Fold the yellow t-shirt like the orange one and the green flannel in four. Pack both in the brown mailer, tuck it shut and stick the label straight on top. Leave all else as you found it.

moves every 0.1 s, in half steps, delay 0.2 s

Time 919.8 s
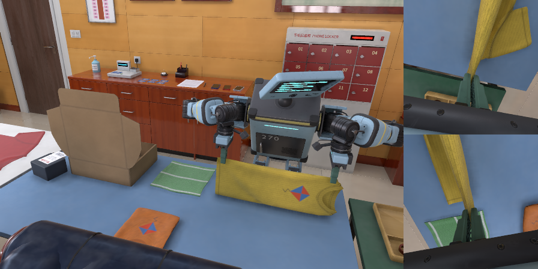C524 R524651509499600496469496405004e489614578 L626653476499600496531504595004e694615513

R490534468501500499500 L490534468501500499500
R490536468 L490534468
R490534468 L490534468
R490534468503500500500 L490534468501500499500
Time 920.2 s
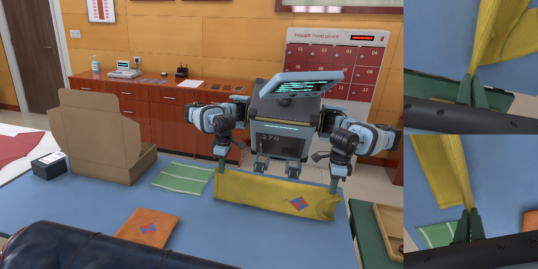C524 R522658502499600498469497405004e492618574 L623660469500600498531502595004e689619511

R488534469 L491536469e475508495
R490536470 L491534469
R490534470 L491534469501498501500
R490536468501500499500 L490536470503500500500
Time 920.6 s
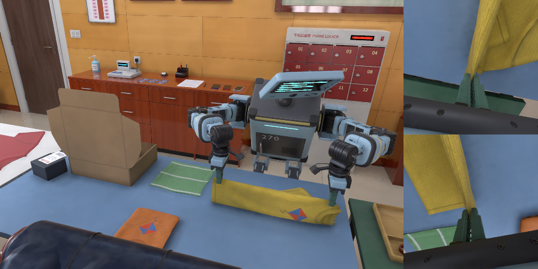C524 R520666495499600499469499405004e496622569 L621668462500600499531501595004e683622509

R490536468 L491536469
R490538470e525510477 L490538470
R491536472 L490538470
R491534472 L491536469
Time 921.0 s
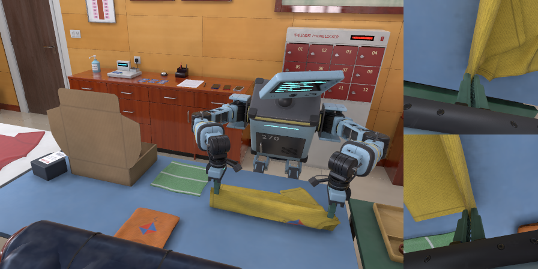C524 R518674488500600500469500405004e500626564 L619676455500600500531500595004e676626508

R490538470 L490536470
R490538470 L491538472
R491538472 L491540472
R491536475 L493536473
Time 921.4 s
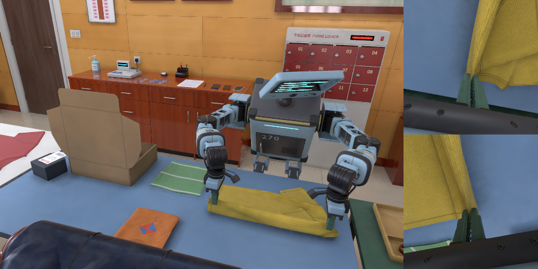C524 R515683482500600500469500405004e507629560 L617684449500600500531500595004e668630507

R494522483 L496522484
hold
L500498500
hold
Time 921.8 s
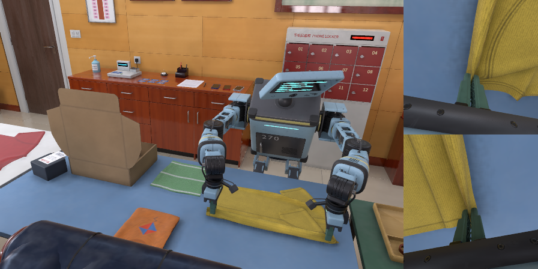C524 R514689477500600500469500405004e515633555 L616691444500600500531500595004e660634508

hold
hold
R501500501500500500522 L501500501501500499522
hold
hold
